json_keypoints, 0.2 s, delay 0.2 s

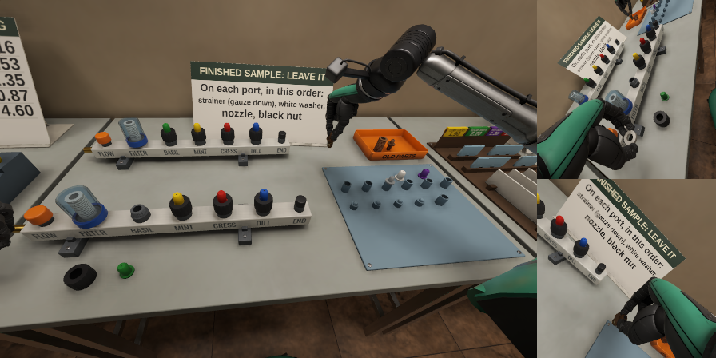R 520 -335 143, 0 0 -100, 100 -8 0, 0, tips 15 35 124, 16 55 126, 7 45 63, -10 43 56, -22 42 51. L 415 296 117, 0 -1 -100, -54 84 -1, 18, tips 16 -30 124, 24 -64 126, 6 -63 126, -10 -42 57, -22 -41 52. Base. Head -19 36. Camera 149 -29 408, 67 -26 -69, -32 -95 5
{"right": {"points": [520.8, -334.9, 262.8, 510.3, -333.8, 142.9, 530.3, -335.4, 142.8], "thumb": [14.5, 35.4, 124.0], "index": [16.1, 55.2, 125.7], "middle": [6.8, 44.8, 62.8], "ring": [-10.5, 43.3, 55.6], "little": [-22.2, 42.4, 50.9]}, "left": {"points": [415.3, 297.4, 236.7, 404.6, 312.0, 116.6, 425.2, 279.6, 116.9], "thumb": [15.5, -29.8, 123.9], "index": [23.8, -63.5, 125.6], "middle": [6.2, -63.0, 125.5], "ring": [-10.2, -42.3, 57.3], "little": [-21.6, -41.4, 51.9]}, "base": [0.0, 0.0, 0.000], "head": [-0.330, 0.620]}

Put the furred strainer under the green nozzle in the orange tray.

{"right": {"points": [533.1, -437.7, 254.7, 523.3, -434.9, 134.7, 543.2, -439.9, 134.7], "thumb": [20.1, 65.4, 110.0], "index": [22.6, 24.8, 109.8], "middle": [6.8, 44.9, 62.7], "ring": [-10.7, 43.7, 55.4], "little": [-21.8, 42.3, 50.9]}, "left": {"points": [415.5, 297.4, 236.6, 408.8, 305.8, 116.5, 421.4, 286.0, 116.7], "thumb": [15.7, -34.5, 122.7], "index": [23.7, -60.9, 125.0], "middle": [6.1, -60.4, 124.6], "ring": [-10.5, -41.7, 57.1], "little": [-21.3, -41.4, 51.8]}}
